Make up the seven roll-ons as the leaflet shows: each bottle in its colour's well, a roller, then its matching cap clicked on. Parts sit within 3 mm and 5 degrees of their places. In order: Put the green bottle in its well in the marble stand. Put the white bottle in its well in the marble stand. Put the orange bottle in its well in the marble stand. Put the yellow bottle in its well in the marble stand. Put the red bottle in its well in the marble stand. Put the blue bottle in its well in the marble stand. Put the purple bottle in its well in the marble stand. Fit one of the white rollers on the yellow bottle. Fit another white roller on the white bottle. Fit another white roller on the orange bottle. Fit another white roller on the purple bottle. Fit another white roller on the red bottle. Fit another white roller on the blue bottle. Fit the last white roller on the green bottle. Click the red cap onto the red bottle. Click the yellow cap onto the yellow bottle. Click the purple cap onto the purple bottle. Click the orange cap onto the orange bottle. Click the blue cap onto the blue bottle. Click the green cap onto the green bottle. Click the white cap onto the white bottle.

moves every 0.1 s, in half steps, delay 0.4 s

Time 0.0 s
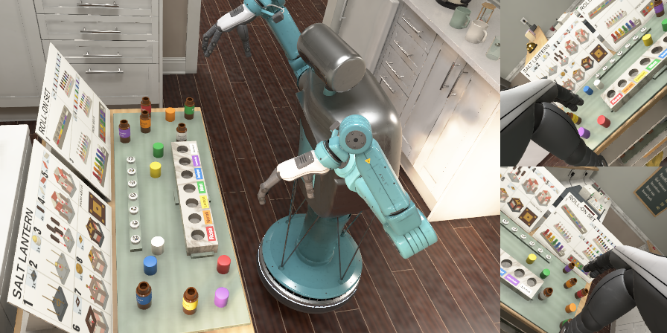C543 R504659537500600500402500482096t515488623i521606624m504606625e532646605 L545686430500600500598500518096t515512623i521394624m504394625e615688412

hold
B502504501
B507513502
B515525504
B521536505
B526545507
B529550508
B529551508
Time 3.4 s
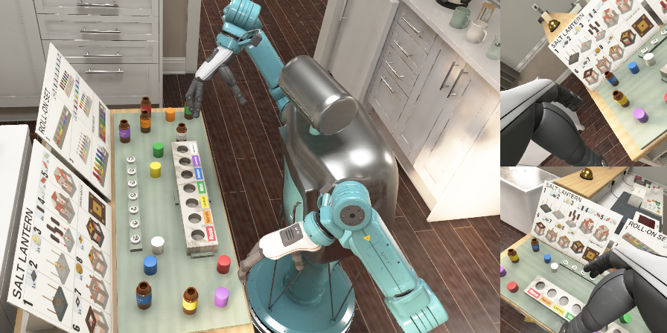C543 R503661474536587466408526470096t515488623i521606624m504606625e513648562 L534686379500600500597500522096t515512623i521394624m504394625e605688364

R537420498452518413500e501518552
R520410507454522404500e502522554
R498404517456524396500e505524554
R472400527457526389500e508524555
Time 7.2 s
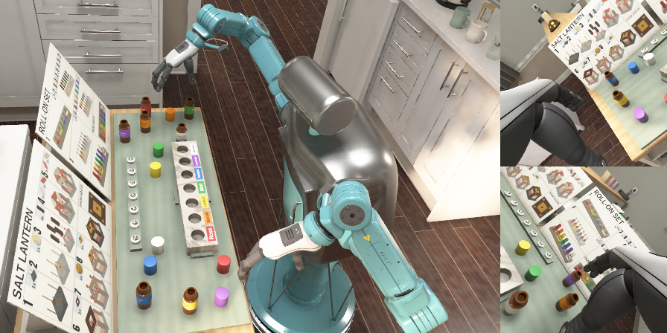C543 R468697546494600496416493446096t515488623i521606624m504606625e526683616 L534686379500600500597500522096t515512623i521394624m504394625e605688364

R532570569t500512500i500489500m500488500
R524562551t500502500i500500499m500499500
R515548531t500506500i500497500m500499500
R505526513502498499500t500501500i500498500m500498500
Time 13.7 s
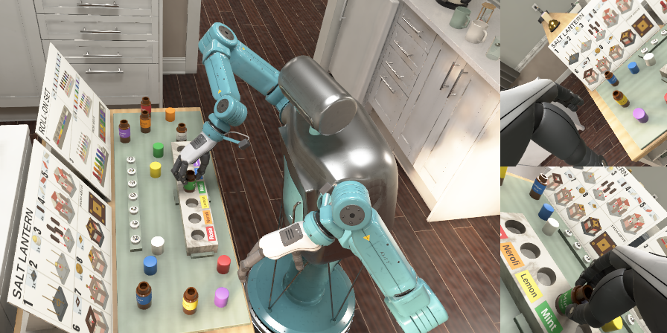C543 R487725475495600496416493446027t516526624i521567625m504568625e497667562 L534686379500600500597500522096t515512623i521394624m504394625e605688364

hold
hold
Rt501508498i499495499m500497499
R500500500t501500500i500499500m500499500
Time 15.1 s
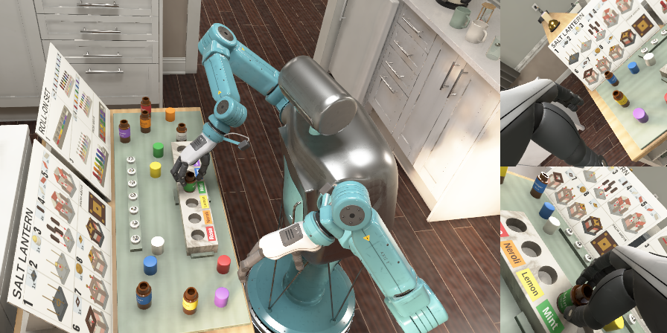C543 R487725476495600496416494446037t516521625i522572625m504573625e497667563 L534686379500600500597500522096t515512623i521394624m504394625e605688364

R477498599502492499500e536542606
R479498598502490499500e544544599
R479500598500490500500
R479500598500492500500
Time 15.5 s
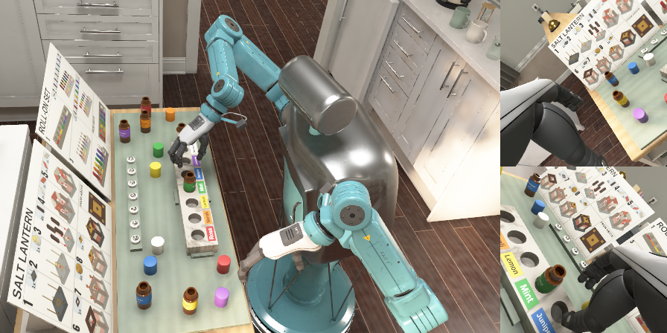C543 R484719490494600496419493442050t515514625i522579625m504579625e501668580 L534686379500600500597500522096t515512623i521394624m504394625e605688364

R478502597502492499500
R480504591502492499500
R483506573502494499500
R488508552
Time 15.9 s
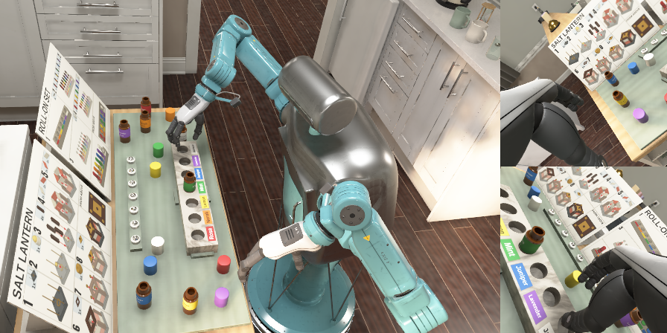C543 R480718511495600495423493437050t515514625i522579625m504579625e510678602 L534686379500600500597500522096t515512623i521394624m504394625e605688364

R494508526
hold
R500500500
hold
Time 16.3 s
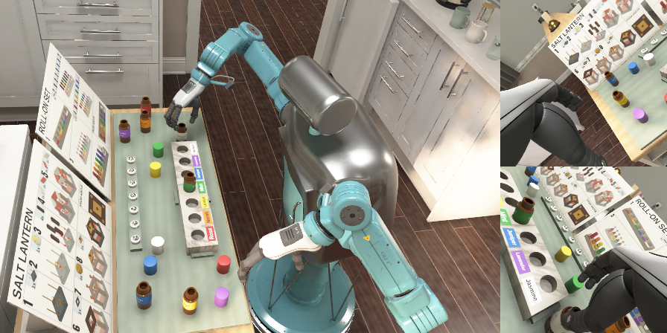C543 R476719530495600495427493433050t515514625i522579625m504579625e521689615 L534686379500600500597500522096t515512623i521394624m504394625e605688364

hold
R500522500t500506500i500495500m500495500
R499544498
R500548500t500506500i500495500m500495500
R500538500t500505500i500495500m500495500
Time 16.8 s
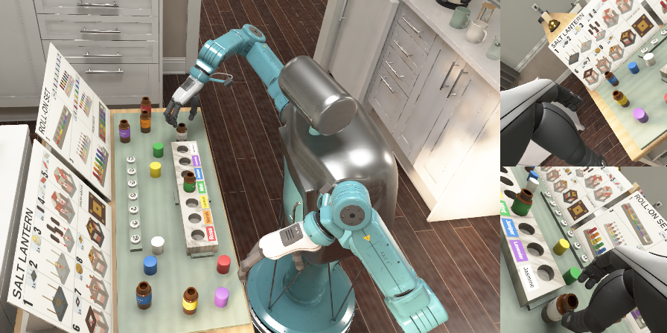C543 R475720533496600495427494432050t515514625i522579625m504579625e523691617 L534686379500600500597500522096t515512623i521394624m504394625e605688364

R500524500t500505500i500495500m500495500
Rt500505500i500495500m500495500
Rt500505500i500495500m500495500
Rt500505500i500495500m500495500
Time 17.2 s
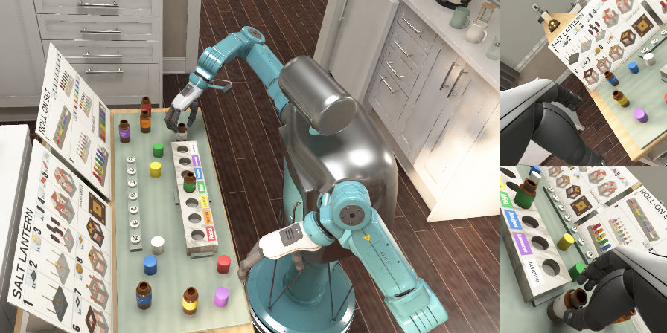C543 R475727533496600496427494432040t515519625i521575625m504574625e524693617 L534686379500600500597500522096t515512623i521394624m504394625e605688364

Rt500500499i500497500m500498500
Rt500507498i499497499m500499499
Rt501513497i499494498m500497499
Rt501518495i499491497m500496498
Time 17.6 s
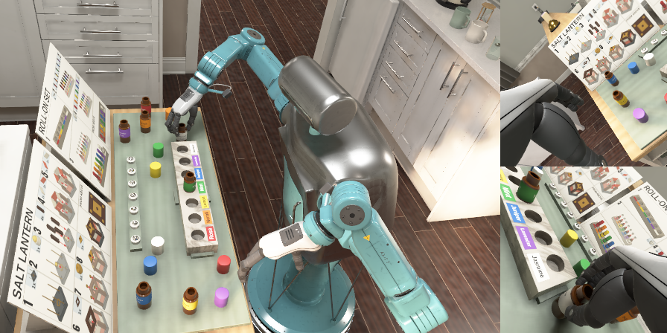C543 R475730533496600496427494432030t515524625i521569625m504569625e524694618 L534686379500600500597500522096t515512623i521394624m504394625e605688364

Rt501517496m500495498
R500496500i500490497m500494498
R502476499i500489497e502488499
R502452495e497476495
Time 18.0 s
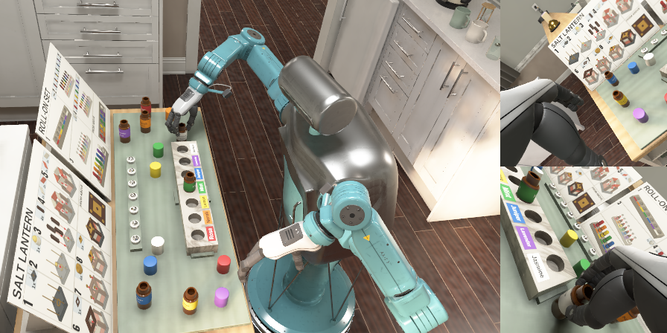C543 R475730533496600496427494432028t515525624i521568625m504568625e524694618 L534686379500600500597500522096t515512623i521394624m504394625e605688364

R502426483e486460483
R505416463
R510442435
R514484417
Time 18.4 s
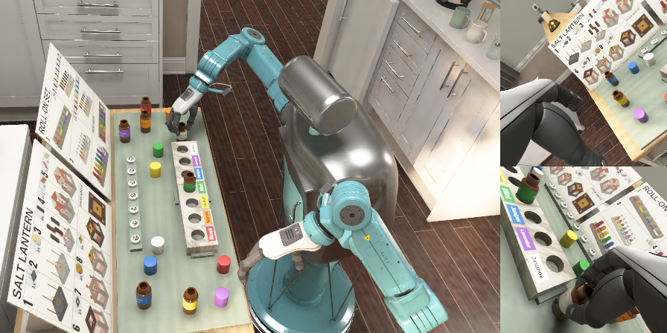C543 R475728533496600495427494432027t515526624i521567625m504568625e524694618 L534686379500600500597500522096t515512623i521394624m504394625e605688364

R512522434
R507536464
R504528486
R501510497498498501500
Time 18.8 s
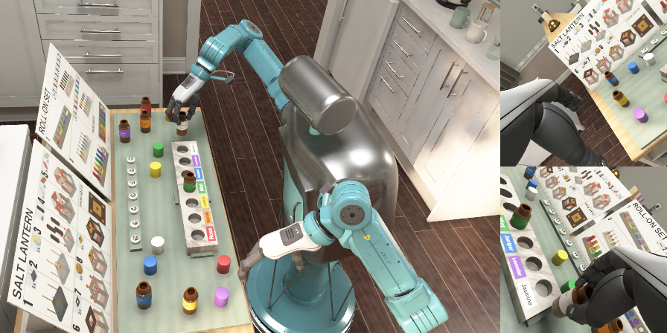C543 R476714525495600496427494432026t515526624i522567625m504568625e518684611 L535686379500600500597500522096t515512623i521394624m504394625e605688364

R500502500
hold
hold
R502504499504500503500
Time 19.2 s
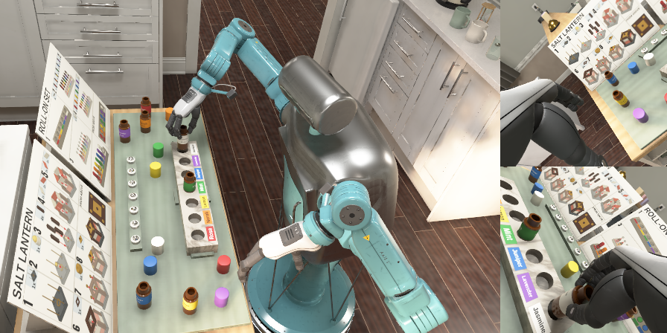C543 R478719516496600496427494432026t515526624i522567625m504568625e512682606 L534686379500600500597500522096t515512623i521394624m504394625e605688364

R503508498509500504500
R501516497
R501522497e498498497
R500526500
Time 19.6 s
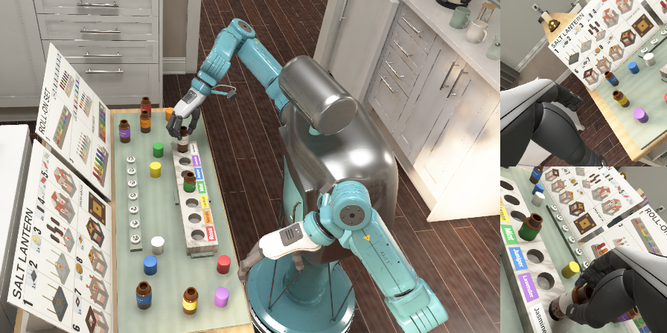C543 R478719516495600495427493432026t515526624i522567625m504568625e513682606 L534686379500600500597500522096t515512623i521394624m504394625e605688364

R501522502
R500518500
R500512500
R500506500
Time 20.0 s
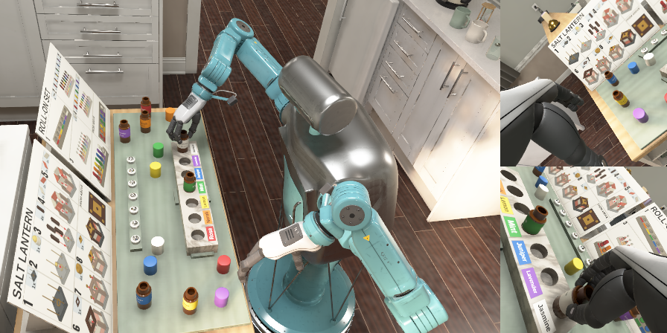C543 R478723515494600499427495432026t515526624i522567625m504568625e511681605 L534686379500600500597500522096t515512623i521394624m504394625e605688364

hold
hold
hold
Rt501512497i499493498m501495498
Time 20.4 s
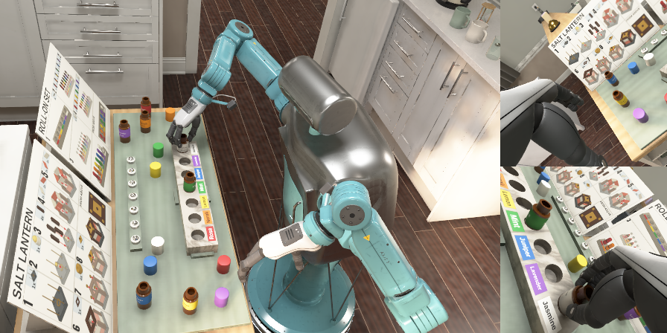C543 R478726516493600499427495432026t515526624i522567625m504568625e511683605 L534686379500600500597500522096t515512623i521394624m504394625e605688364

R500500500t500504499i500498499m500498499
Rt500499500i500501500m500501500
Rt500499500i500501500m500501500
Rt500498500i500502500m500502500
R498498501t500498500i500502500m500503500
R488488511500502500500t500494500i500506500m500506500
R471476525500504500500t500491500i500510500m500509500
R447476545498508501500i499509500
R428480560497510499500
R417484569497512499500
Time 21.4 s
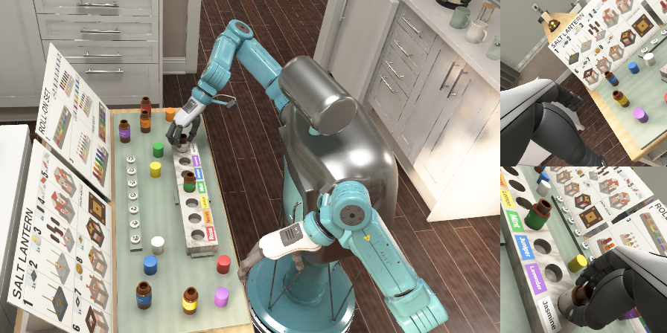C543 R478726516494600499427495432033t515523624i522570625m504571625e511683605 L534686379500600500597500522096t515512623i521394624m504394625e605688364

R416486572497514499500e515508515
R418488571497514499500
R420490567497514499500
R434500555498510501500
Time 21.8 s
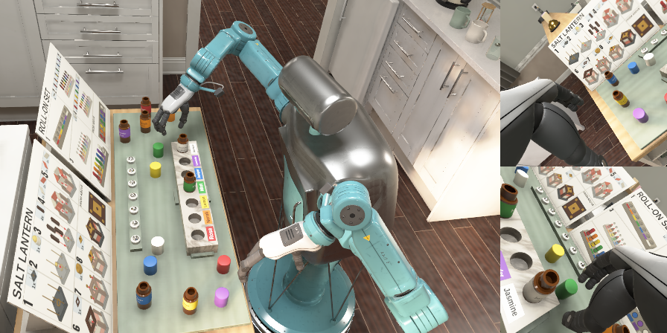C543 R466721526494600498423494436049t515515624i521579625m504579625e514685609 L534686379500600500597500522096t515512623i521394624m504394625e605688364

R455504539500506500500
R477504520
R492502507501502502500
hold
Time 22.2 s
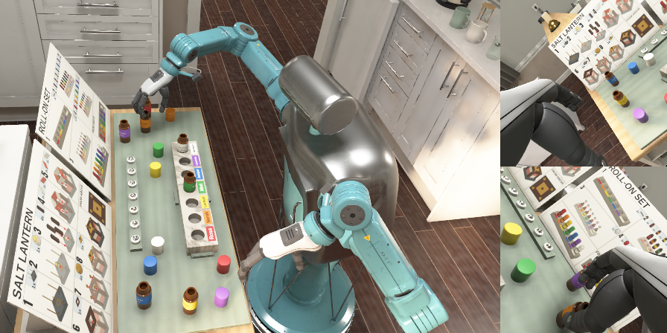C543 R449719541495600496417494444050t515515624i521579625m504580625e516687611 L534686379500600500597500522096t515512623i521394624m504394625e605688364

hold
hold
hold
R499522498t500504500i500498500m501497500
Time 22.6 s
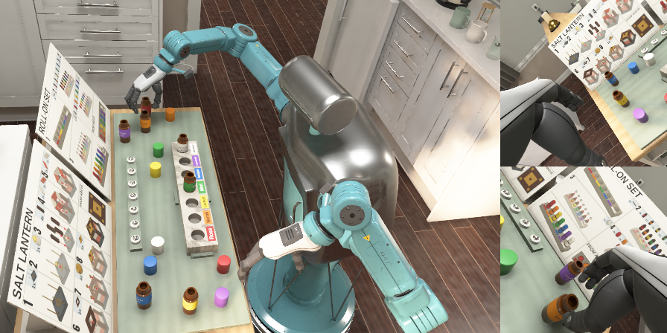C543 R445720544495600496416494446050t515515624i521579625m504580625e516688611 L534686379500600500597500522096t515512623i521394624m504394625e605688364

R499542498t500506500i500496500m501495500
R500550500i500496500
R500540500t500505500i500495500m500495500
R500524500t500504500i500496500m500495500
Ri500496500m500495500
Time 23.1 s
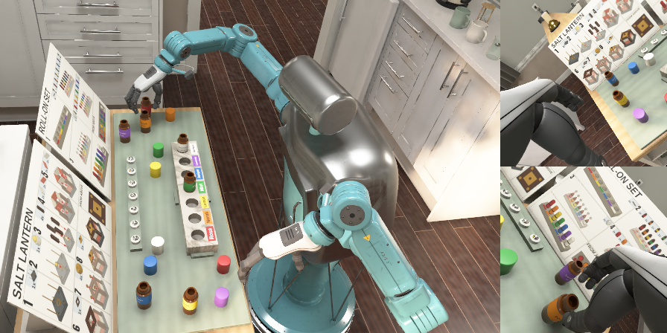C543 R445721544494600497416493446049t515515624i521579625m504579625e516689611 L535686379500600500597500522096t515512623i521394624m504394625e605688364

Rt500503500i500496500m500495500
Rt500504500i500496500m500495500
Rt500504500i500496500m500495500
Rt500499500i500497501m499500500
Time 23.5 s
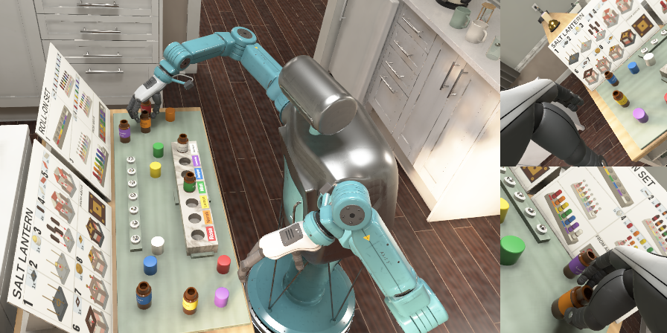C543 R444730544494600497416493446037t515521624i521574625m504573625e516692612 L534686379500600500597500522096t515512623i521394624m504394625e605688364

Ri500496501m500501500
Rt500502499i500501500m500498499
Rt501509499i500497499m500496499
R500498500t501514498i500495498m500494499
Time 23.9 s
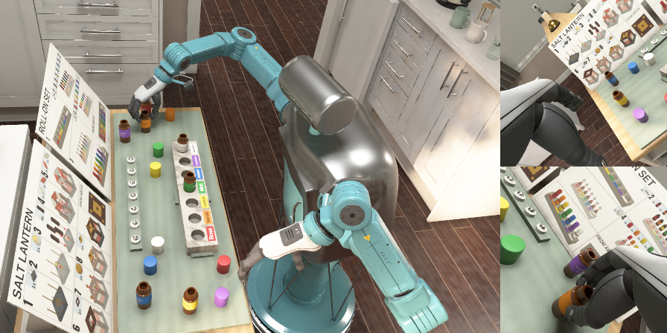C543 R444730544494600497416493446030t515524625i521569625m504568626e516692612 L534686379500600500597500522096t515512623i521394624m504394625e605688364

R501478497t501512498i500493498
R503450494t500512497i500492498m500494498
R509424479m500493498e494464485
R518410463t500513497
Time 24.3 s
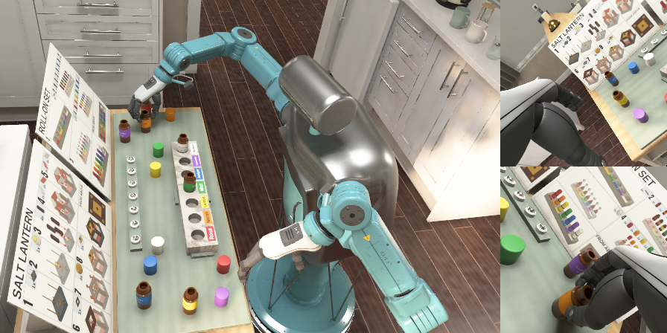C543 R444730544494600497416493446029t515524624i521568626m504568625e516692612 L534686379500600500597500522096t515512623i521394624m504394625e605688364

R530416442t501514497i499492498m501493498
R539430426t501516496i499491498
R545446411
R548460405e479448450
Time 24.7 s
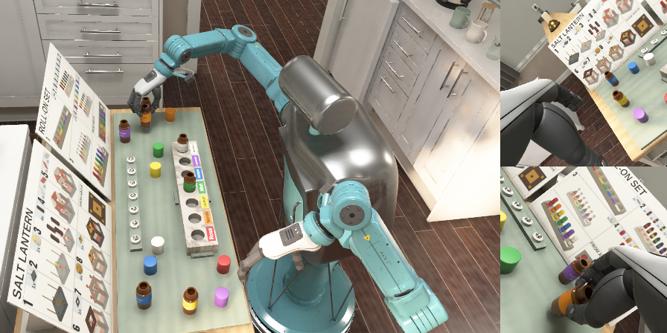C543 R445721542494600496416493446027t515525624i521567625m504568626e515688611 L534686379500600500597500522096t515512623i521394624m504394625e605688364

R550472401m500492497e481452449
R550482401e481452442
R550490401
R552492400
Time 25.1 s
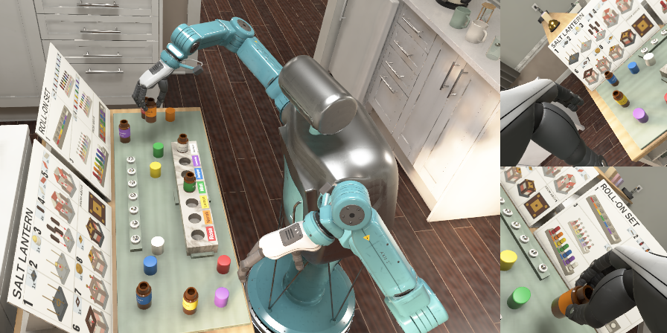C543 R453706528494600497416493446027t515525624i521567625m504567626e511679603 L534686379500600500597500522096t515512623i521394624m504394625e605688364

R552496400
R551500398e488460420
R551502398
R551504398
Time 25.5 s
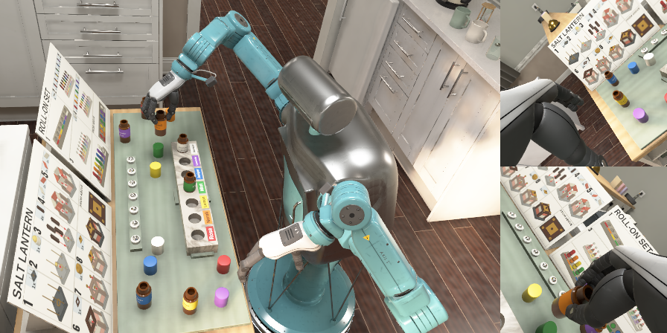C543 R463701507494600497416494446027t515525624i521566625m504567626e507669591 L534686379500600500597500522096t515512623i521394624m504394625e605688364

R552508400
R550514401e503478407
R550520401e508482404
R550528404e511490405
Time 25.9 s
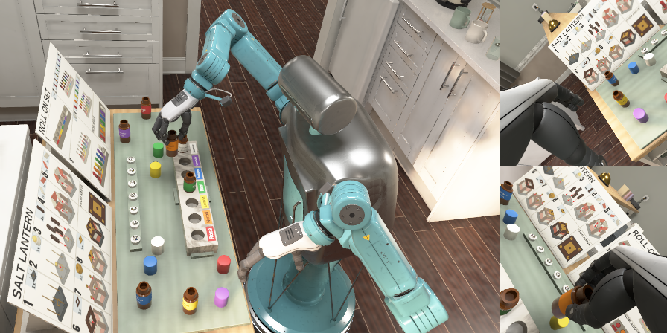C543 R474701485494600497416494446027t515525624i521566625m504567626e503660573 L534686379500600500597500522096t515512623i521394624m504394625e605688364

R546546413e507504409
R538560424e505512422
R525560450
R513552474t500517496i500493498
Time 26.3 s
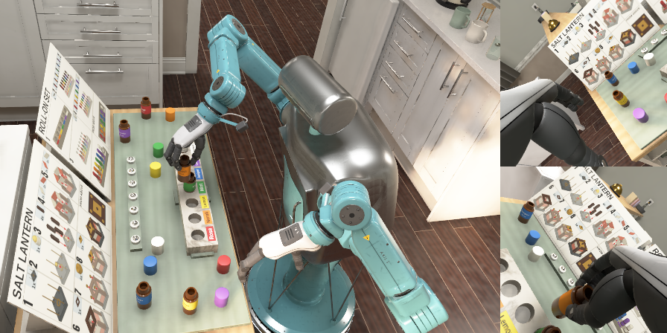C543 R485704464494600497416494446027t515525624i521566625m504567626e504656552 L534686379500600500597500522096t515512623i521394624m504394625e605688364

R505532493
hold
hold
hold
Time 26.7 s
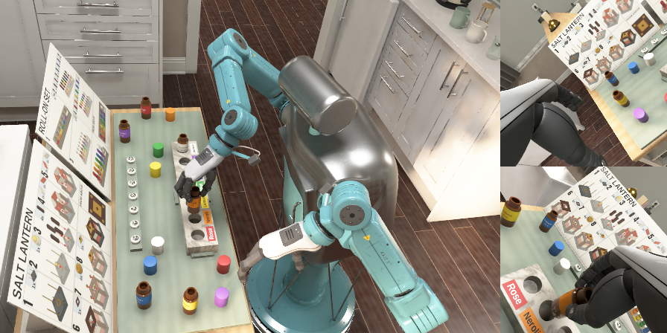C543 R493715448495600497416494446026t516525624i521565625m504567626e505658535 L534686378500600500597500522096t515512623i521394624m504394625e605688364

R501502497507500501500
R503506494512500500500e503508476
R503512494510500501500
R502520499504500500500e488520491
